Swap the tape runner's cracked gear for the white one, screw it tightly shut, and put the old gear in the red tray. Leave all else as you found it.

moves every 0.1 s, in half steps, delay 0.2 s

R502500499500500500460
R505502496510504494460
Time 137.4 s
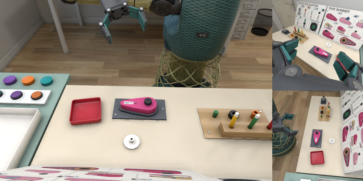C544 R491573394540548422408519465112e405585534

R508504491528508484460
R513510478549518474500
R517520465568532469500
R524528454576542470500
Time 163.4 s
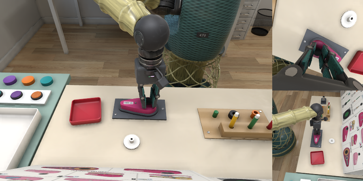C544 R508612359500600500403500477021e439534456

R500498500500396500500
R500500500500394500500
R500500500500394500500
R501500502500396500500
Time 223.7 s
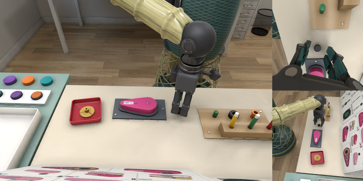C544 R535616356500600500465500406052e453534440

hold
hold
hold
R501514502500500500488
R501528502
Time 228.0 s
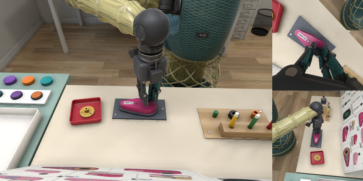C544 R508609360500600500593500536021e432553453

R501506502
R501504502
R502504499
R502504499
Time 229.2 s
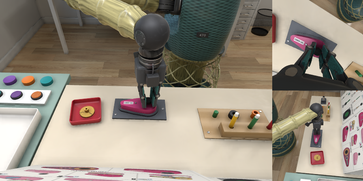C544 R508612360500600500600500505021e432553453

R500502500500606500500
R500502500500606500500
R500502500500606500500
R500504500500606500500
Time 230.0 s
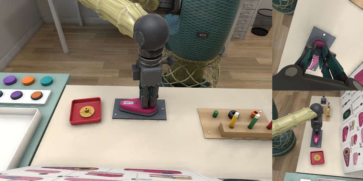C544 R508612360500600500503500400021e435544454

R500504500500606500500
R500504500500606500500
R500504500500606500500e511478501
R500504500501604502500
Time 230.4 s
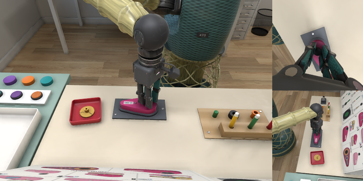C544 R508612360500600500431500427021e437539455

R500504500502604499500
R500504500500606500500
R501506502501606502500
R501506502502606499500
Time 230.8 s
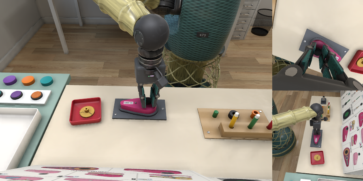C544 R508612360500600500400500498021e439533456

R500506500502606499500
R500506500501606502500
R500506500501608502500e525468502
R500506500501608502500
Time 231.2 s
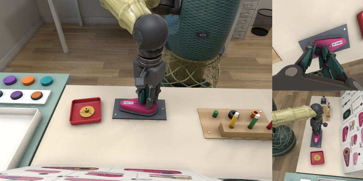C544 R508612360501600500429501570021e444525457

R500506500503610500500
R500506500501606502500
R501506502501568502500
R500506500503526500500
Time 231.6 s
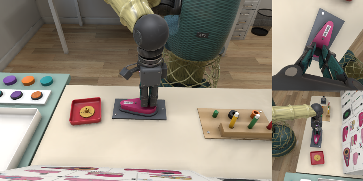C544 R508612360500600500502500600021e450517458

R498506501
R498506501500500500500
hold
hold
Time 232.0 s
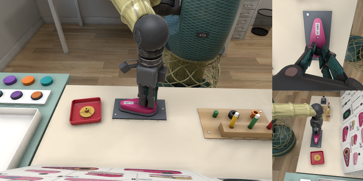C544 R508612360500600500533500594021e453513458

R500506500503498500512
hold
hold
hold
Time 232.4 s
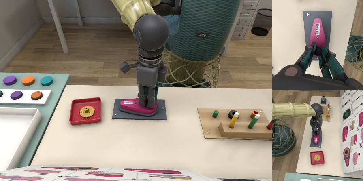C544 R508612360500600500533500594022e453513458

R501498502500494500500
R501500502500458500500
R500500500500416500500
R500500500499394498500
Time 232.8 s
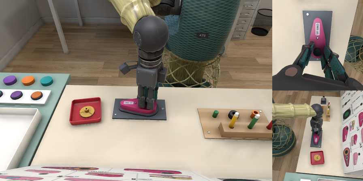C544 R508613360500600500531500595033e453514458

R502500499499390498500
R501500502500392500500
R502498499500394500500
R500498500500394500500
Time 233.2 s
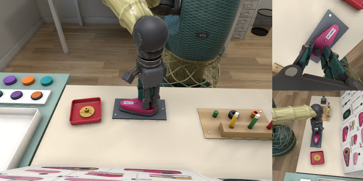C544 R508613360500600500461500592033e447522457

R500500500500396500500
R501500502499396498500
R503500500499394498500
R500498500500394500500e481536496
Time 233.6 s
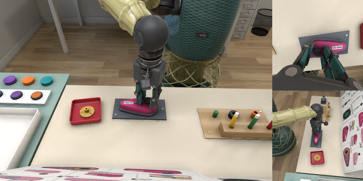C544 R508613360500600500407500536033e442529456

R500500500500396500500
R502500499500396500500
R501500502500394500500
R503500500500394500500
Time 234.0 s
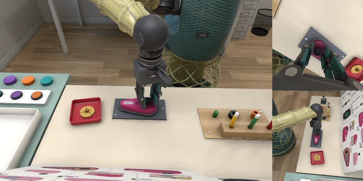C544 R508613360500600500409500459033e438537456

R502500499500396500500
R500498500500396500500
R501500502500394500500
R501498502500394500500e489528496
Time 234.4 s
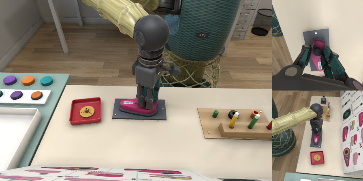C544 R508613360500600500465500406033e436542455

R500500500500394500500
R500500500500396500500
R503500500500396500500
R502498499500394500500
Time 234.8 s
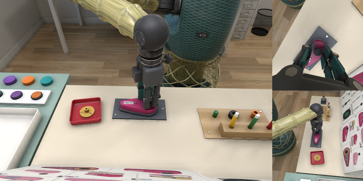C544 R508612360500600500543500410033e433547454

R500500500500394500500
R500500500500396500500
R501498502500396500500e493524495
R503498500500398500500
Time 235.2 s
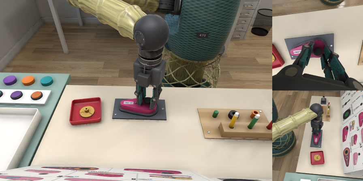C544 R508613360500600500594500467033e432551453

R500500500500430500500
R500500500500472500500
R502500499500494500500
hold
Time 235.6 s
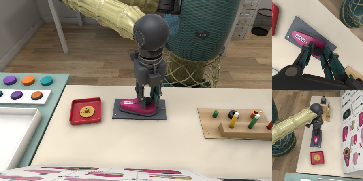C544 R508612360500600500594500534033e431555452

hold
R501498502500500500467
hold
hold
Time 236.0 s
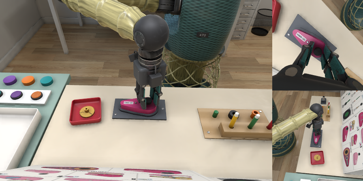C544 R508613360500600500593500536033e431555452

hold
R500500500500504500500
R500500500500536500500
R500500500500578500500
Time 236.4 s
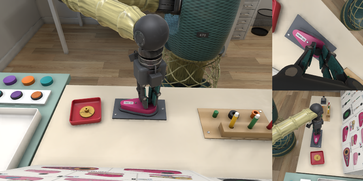C544 R508612360500600500593500536021e431555452

R500500500501600502500
R500500500501604502500
R500500500500606500500
R501500502500606500500e504486505
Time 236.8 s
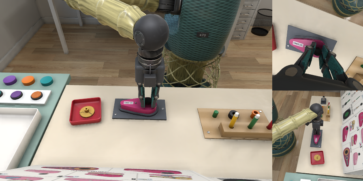C544 R508612360500600500599500489021e432552453

R501500502501606502500
R500500500501604502500
R500500500500606500500
R500500500500606500500
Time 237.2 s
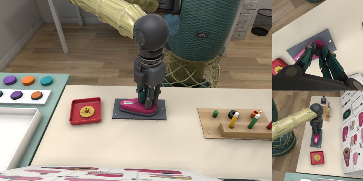C544 R508612360500600500562500421021e433549454

R500500500500604500500
R500500500500604500500e507482502
R500500500500606500500
R500500500502606499500
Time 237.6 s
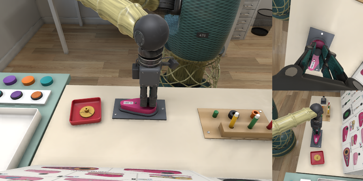C544 R508612360500600500487500401021e435543455

R500500500502606499500
R500500500501606502500
R500500500501606502500
R500500500500606500500e511476504
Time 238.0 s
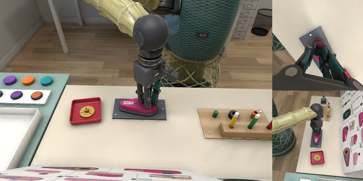C544 R508612360500600500421500439021e437538455

R500502500500604500500
R500502500500604500500
R500500500500606500500
R500500500500606500500
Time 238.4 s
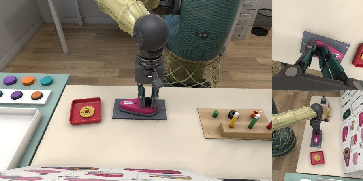C544 R508612359500600500401500514021e440532456

R500500500500606500500
R500500500501606502500
R500500500501608502500e527464504
R500502500500610500500
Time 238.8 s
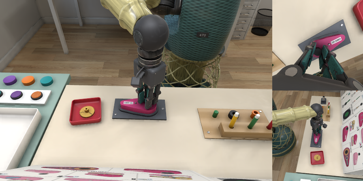C544 R508612359500600500441500581021e445524457

R500502500500610500512
R500502500501578502500
R500500500501532502500
hold
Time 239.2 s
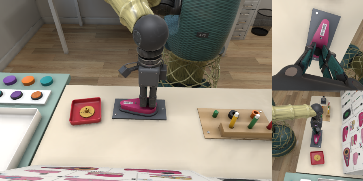C544 R508612359501600500519500598022e451516458

hold
R502500499500468500500
R502500499500422500500
R500500500500396500500
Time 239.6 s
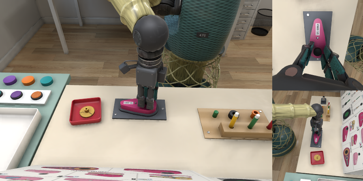C544 R507612359500600500532500595033e453514458

R501500502500390500500
R501500502500392500500
R500500500499392498500
R500500500499394498500
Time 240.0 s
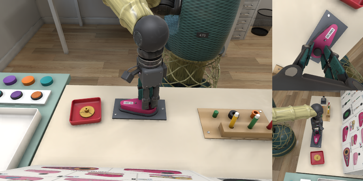C544 R508613359500600500465500594033e447522457

R501500502500394500500
R503500500500394500500e479538494
R503500500500396500500
R500500500500396500500
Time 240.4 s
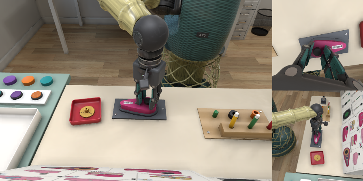C544 R508613359500600500408500540033e442529457

R500500500500394500500
R503500500500394500500
R500500500500396500500
R500500500500396500500
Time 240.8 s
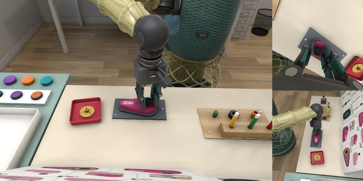C544 R508613359500600500407500462033e438536455

R500500500500394500500
R501500502500396500500e488530495
R501500502500394500500
R500500500500394500500
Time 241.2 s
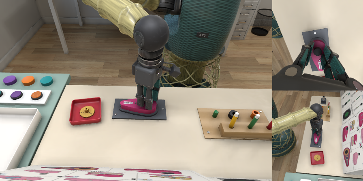C544 R507613359500600500461500408033e436542455

R502498499500396500500
R503498500500394500500
R501500502500394500500
R500500500500396500500e493526495
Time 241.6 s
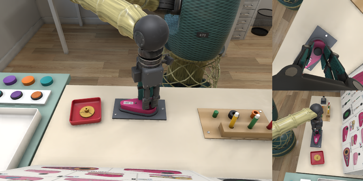C544 R508613359500600500538500408033e434547454

R502500499500394500500
R501500502500394500500
R501500502500396500500
R501500502500396500500
